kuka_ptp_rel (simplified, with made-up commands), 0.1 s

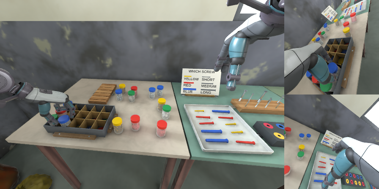R joints 139 47 -72 121 76 -98 70, 670 -116 306, 0 0 -100, 100 0 0, 119, tips 21 -14 152, 30 130 154, 6 130 155. L joints -36 72 77 126 97 -61 -15, 502 496 73, -1 0 -100, -86 52 1, 27, tips 21 -24 153, 23 -87 154, 9 -55 79. Torso joints 284. Camera 261 29 452, 79 27 -55, 32 -95 0

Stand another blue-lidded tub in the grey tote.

L: PTP_REL {A1 0.36, A2 0.12, A3 0.52, A4 0.03, A5 0.30, A6 -0.73, A7 0.30}
L: GRIP(37.7)
L: SET_thumb({thumb_x 0.0, thumb_y 3.5, thumb_z 0.0})
L: SET_index({index_x -1.0, index_y -5.9, index_z -0.2})
L: SET_middle({middle_x 0.0, middle_y 0.0, middle_z 3.6})
